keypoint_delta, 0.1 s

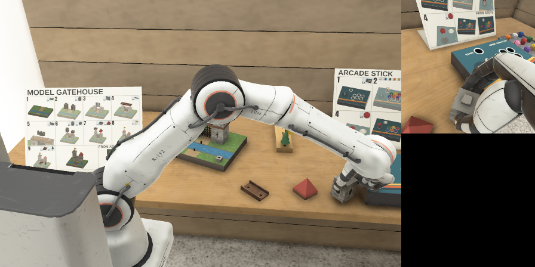R 441 724 874, -23 91 36, 85 0 53, 45, tips 21 32 177, 34 97 178, 9 98 178, -14 59 81, -31 59 74. Base. Camera 794, -1 53 85, 100 1 0

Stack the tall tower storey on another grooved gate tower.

R496464505511501506485501492t501518497i499490498m500491497r499501499l500500499 B500500500
